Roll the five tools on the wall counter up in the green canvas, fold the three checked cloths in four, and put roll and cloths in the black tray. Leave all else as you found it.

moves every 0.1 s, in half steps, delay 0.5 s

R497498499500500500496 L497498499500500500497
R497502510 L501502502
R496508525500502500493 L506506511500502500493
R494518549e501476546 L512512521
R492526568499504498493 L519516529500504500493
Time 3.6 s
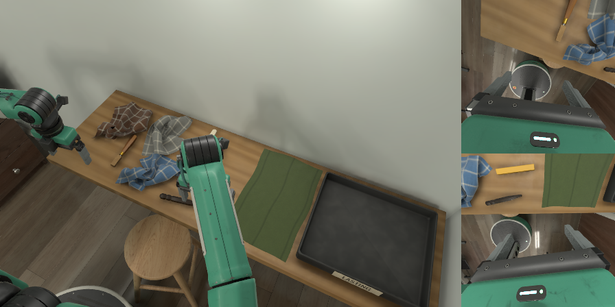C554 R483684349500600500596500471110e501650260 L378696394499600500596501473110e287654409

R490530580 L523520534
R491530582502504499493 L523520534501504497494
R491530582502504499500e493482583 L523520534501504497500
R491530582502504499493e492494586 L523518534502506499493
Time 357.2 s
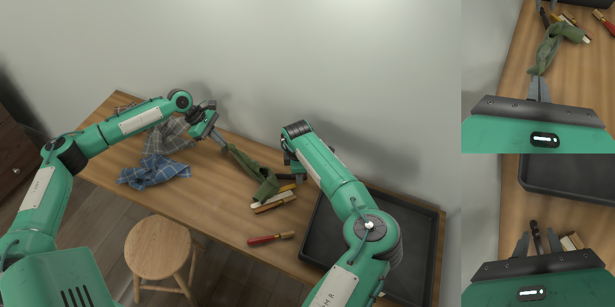C554 R556723396519598498490500400042e568646309 L494717423563574477458508409002e380683385

R461470406500482513500e548478437
R455486408500484511500e541490443
R451498413497488510500e531494455 L499498498
R445508415496488508500
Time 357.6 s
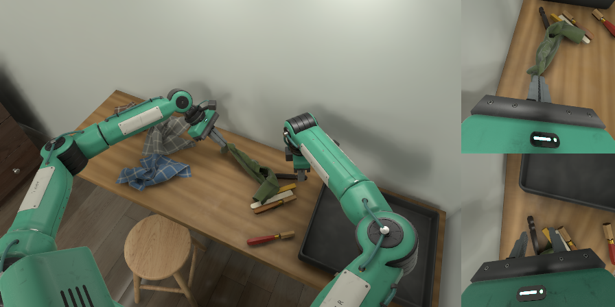C554 R553713390515599500497500400050e575639300 L494717423563574477458508409002e380683385

R439514416498488507500
R437518418498488507500
R440520426498490507500
R449522439499492504500e506506494
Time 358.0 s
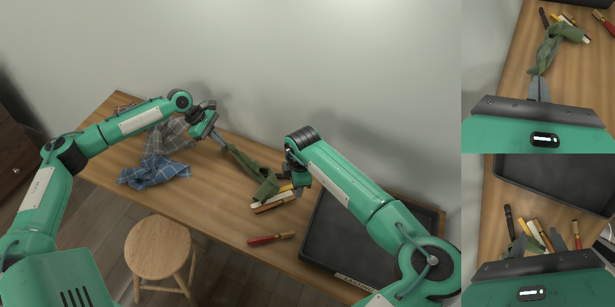C554 R546708373508600501508501400050e583636290 L494717423563574477458508409002e380683385

R457526451499492504500e502506499
R468528464
R478530474
R486526484
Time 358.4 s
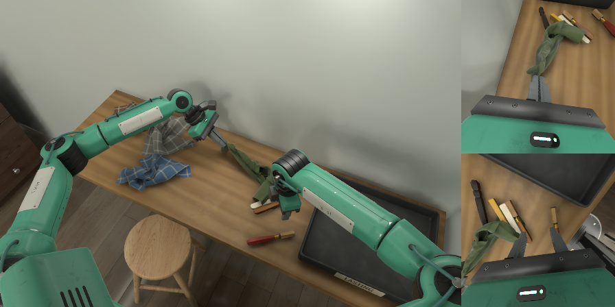C554 R535711356503600501517500401050e588635282 L494717423563574477458508409002e380684385

R490518491
R495508493
R499502496
hold
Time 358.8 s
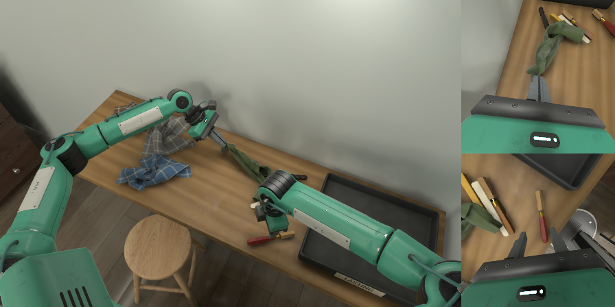C554 R526716345500600500522500402050e589637281 L494717423563574477458508409002e380684385

hold
hold
hold
R497498499
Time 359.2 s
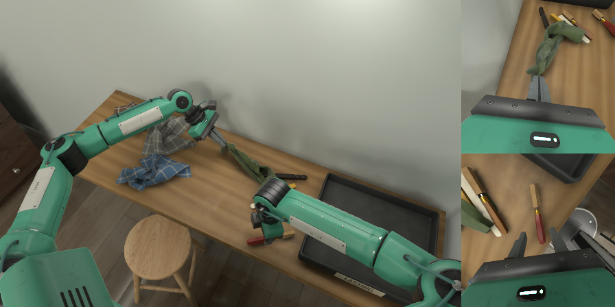C554 R524720343500600500522500402050e589638282 L494717423563574477458508409002e380683385

hold
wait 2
R496508499
R493518498500500500495
R490526495
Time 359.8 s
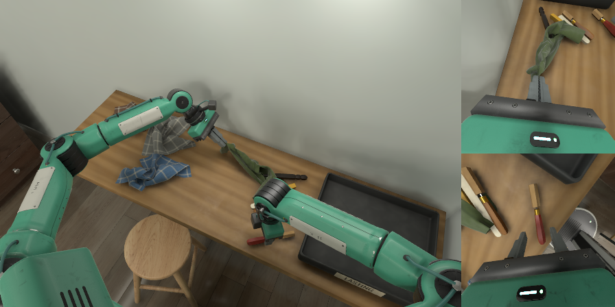C554 R524720343500600500522500402050e589639282 L494717423563574477458508409002e380683385

R490528495500500500493
R492528496
R497526497
R499520498
R499514498500500500497
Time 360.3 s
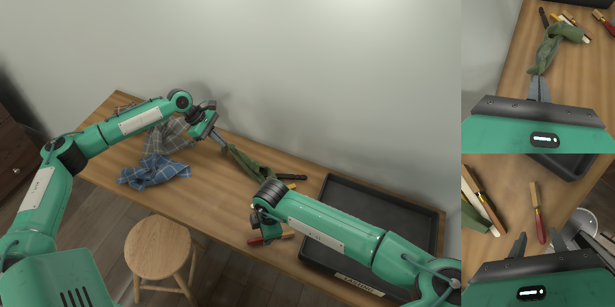C554 R523722343500600500522500402050e588640283 L494717423563574477458508409002e380684385

R499510498
R499506498
hold
hold
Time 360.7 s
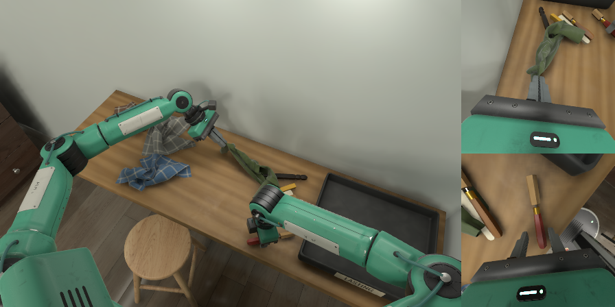C554 R521729343500600500522500402043e588643285 L494717423563574477458508409002e380683385

hold
R499498498500500500496
hold
R499498498500500500496
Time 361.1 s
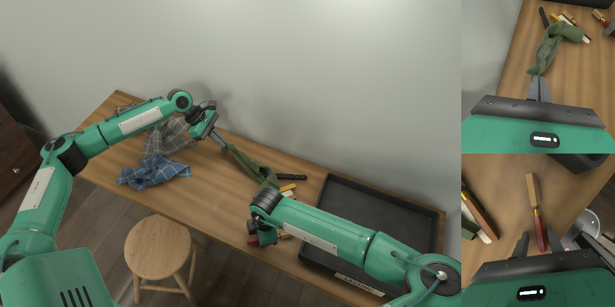C554 R521731343500600500522500402040e588644286 L494717423563574477458508409002e380683385

hold
R499498498502500499496
hold
R501498497500500500496
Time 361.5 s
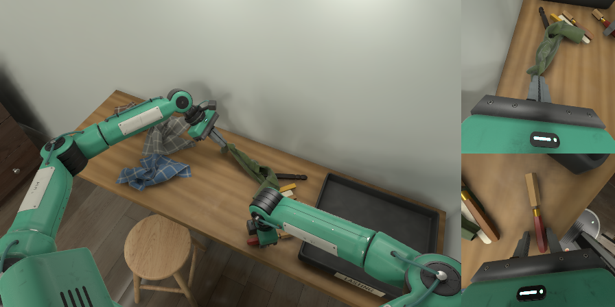C554 R521731343500600500522500402036e588644286 L494717423563574477458508409002e380683385

hold
R499498498500500500496
hold
R499500498500498500496
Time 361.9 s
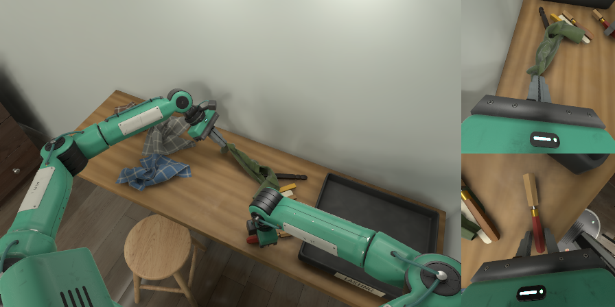C554 R521731343500600500522500402028e588644286 L494717423563574477458508409002e380683385

hold
R499498498500500500500
hold
hold
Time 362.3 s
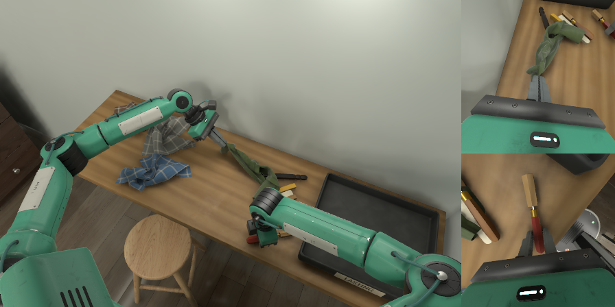C554 R521731343500600500522500402022e588644286 L494717423563574477458508409002e380683385

R501488497500496500500
R506476498500490500500e502486493
R510474499500482500500e503484490
R514478497500474500500
R516486498500470500500
R518492498500468500500
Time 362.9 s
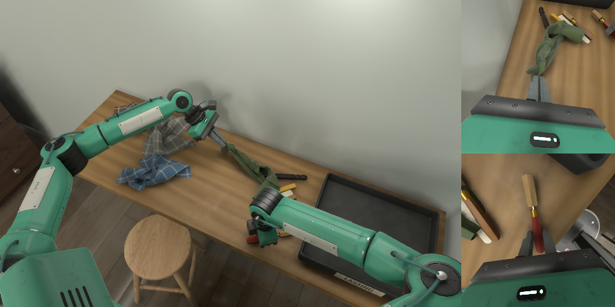C554 R521731343500600500522500402021e588644286 L494717423563574477458508409002e380684385

R521498495500466500500
R523498494499466498500
R523498492499466498500
R523496494500466500500
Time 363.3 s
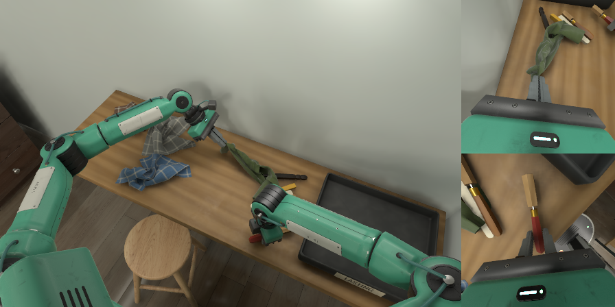C554 R523727343500600500534500406021e589642283 L494717423563574477458508409002e380683385

R525498493500468500500
R525498493500468500500
R523498494500466500500
R524500496500466500500e506504487
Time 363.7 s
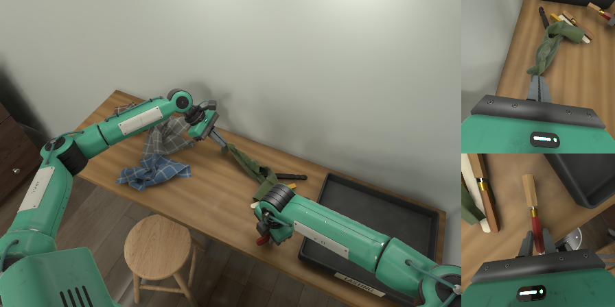C554 R528726343500600499558499419021e591643279 L494717423563574477458508409002e380683385

R525512498502466499500e505506490
R523522498502470499500
R514522497500480500500
R506516498499490498500
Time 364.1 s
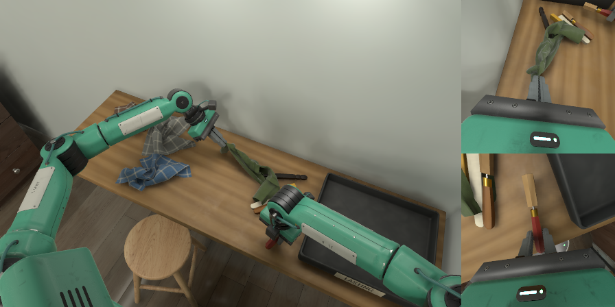C554 R533726342500600500574500433021e593644276 L494717423563574477458508409002e380683385

R499508498
R497504499
hold
R499500498
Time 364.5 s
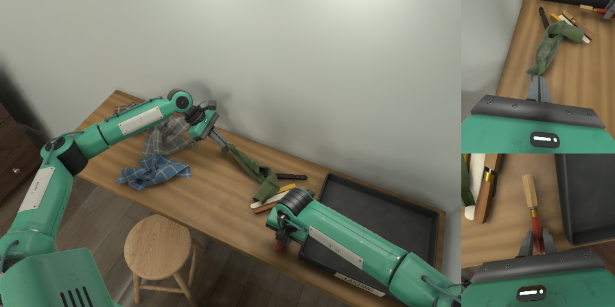C554 R538728341500600500588500453021e595645273 L494717423563574477458508409002e380684385

hold
hold
hold
hold
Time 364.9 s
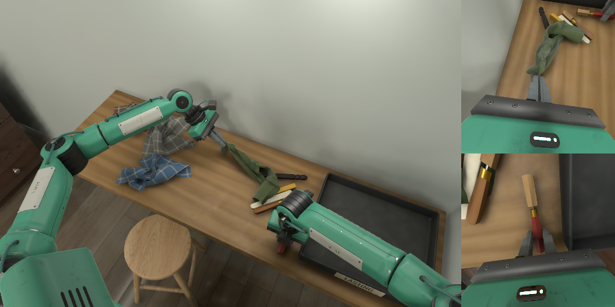C554 R539731341501600500590499457021e595646273 L494717423563574477458508409002e380684385

R499500498501500502510
hold
R499500498500500500513
hold
hold
R499498498
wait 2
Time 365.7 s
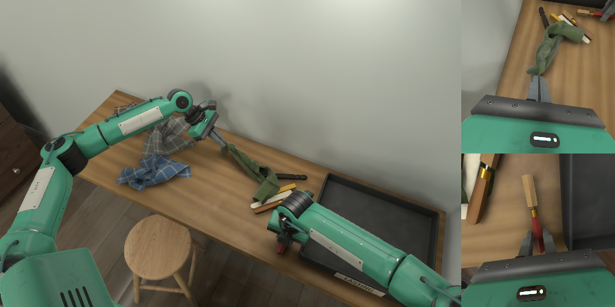C554 R539731341500600500590500456021e595647273 L494717423563574477458508409002e380684385

hold
hold
R499486498
R499472498500500500503
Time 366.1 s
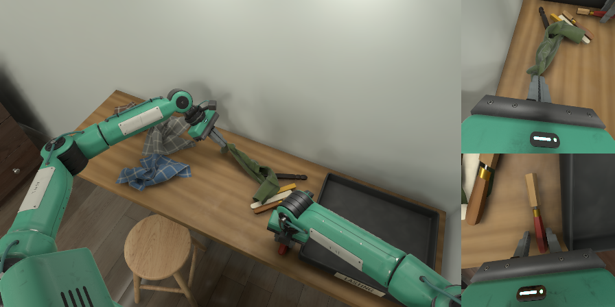C554 R539731341500600500590500456034e595647273 L494717423563574477458508409002e380684385

R499460498
R497456499500502500500
R496462506500514500500
R492474513500526500500
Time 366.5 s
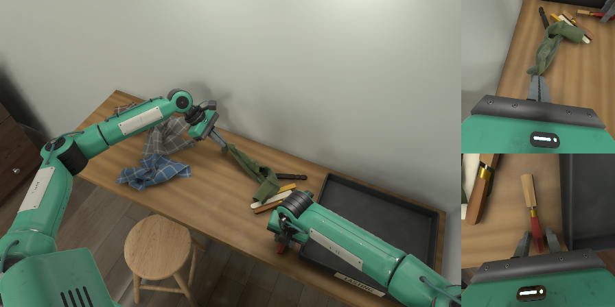C554 R539731341500600500590500456034e595647273 L494717423563574477458508409002e380684385

R486480526500532500500e483484529
R479482537500534500500
R475484545502536499500
R475488549502536499500
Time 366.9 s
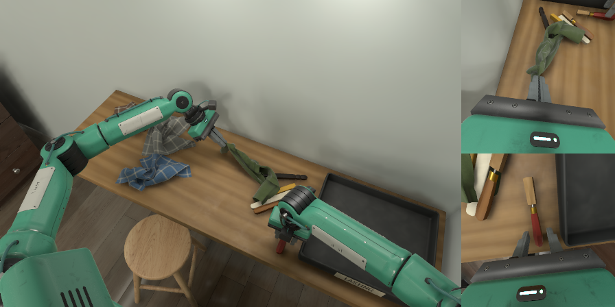C554 R539724341500600500590500456037e595644271 L494717423563574477458508409002e380684385

R475492549500534500500
R476496547500534500500
R479500543500534500500
R483504542503534501500
